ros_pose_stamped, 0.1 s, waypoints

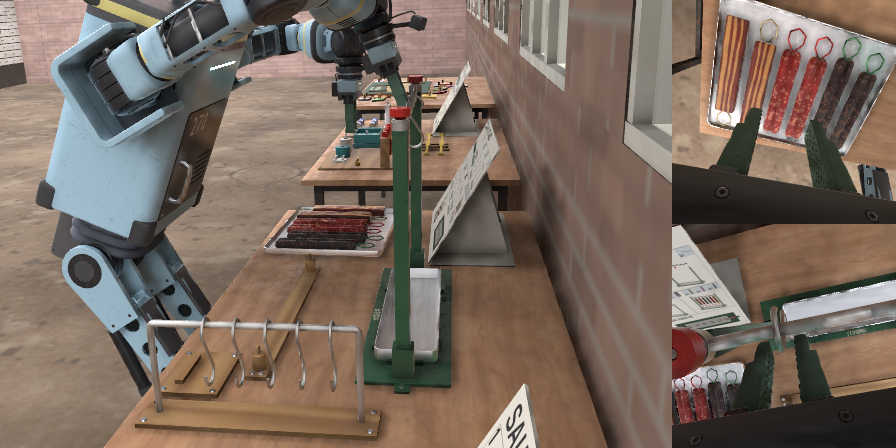R 525 -44 382, 34 1 -94, 1 -100 -1, 20. L 368 354 273, 0 1 -100, 0 -100 -1, 40. Base. Camera 617 -1490 576, -15 95 -29, 99 15 -4
right_pose: {position: {x: 0.5252, y: -0.0441, z: 0.3824}, orientation: {x: -0.985, y: -0.005, z: -0.174, w: 0.004}}
right_gripper: {position: 0.0201}
left_pose: {position: {x: 0.3678, y: 0.3541, z: 0.2733}, orientation: {x: -1.000, y: 0.002, z: 0.001, w: 0.006}}
left_gripper: {position: 0.0399}
base: {forward: 0.0000, left: 0.0000, turn_left: 0.000}

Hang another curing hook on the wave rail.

right_pose: {position: {x: 0.5055, y: -0.0471, z: 0.3924}, orientation: {x: -0.985, y: -0.006, z: -0.175, w: 0.006}}
left_pose: {position: {x: 0.3682, y: 0.3540, z: 0.2730}, orientation: {x: -1.000, y: 0.006, z: 0.003, w: 0.004}}
base: {forward: 0.0000, left: -0.0001, turn_left: 0.000}
